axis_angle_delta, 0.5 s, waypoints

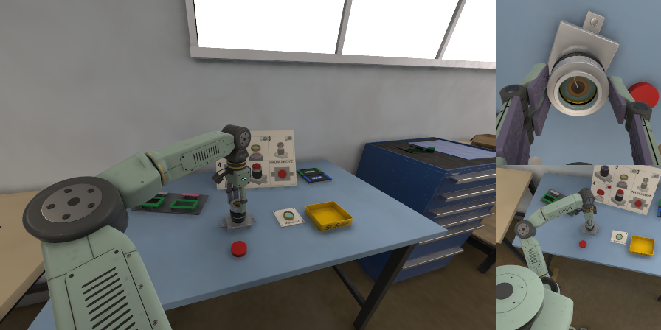R 734 -37 95, 0 0 -100, -89 -45 0, 56. Base. Camera 248 -12 476, 90 -11 -42, -13 -99 0

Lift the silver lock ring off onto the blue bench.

position: 0.0 0.0 0.0; rotation: 0.00 0.00 -1.00 28.7; gripper: 6.7
base: -0.1 0.0 0.0
